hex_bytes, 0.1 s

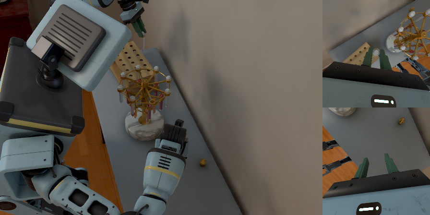R 77 999 659, 1 97 26, 100 0 -7, 45. L -48 851 1220, 43 88 -19, -42 1 -91, 20. Base. Camera 1220, 3 74 67, 100 -5 0

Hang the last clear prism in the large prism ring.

8008008008008008009618F98AE7EF7D37F384DFF8800800800
